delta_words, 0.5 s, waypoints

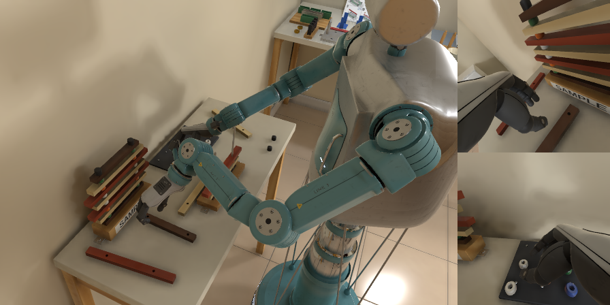R -109 849 971, -39 74 -54, -81 0 58, 19, tips 15 23 124, 16 71 125, 7 43 74. L -156 809 683, -15 98 11, 71 3 70, 34, tips 15 -23 124, 21 -71 126, 4 -71 125. Camera 892, 4 65 76, 100 -6 0

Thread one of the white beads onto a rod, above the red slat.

R right 0 open 1t500500500m500500500 L left 39 down 31 near 117 tipaway 3 ccw 27 tipleft 2 open 1t501500500i500500500
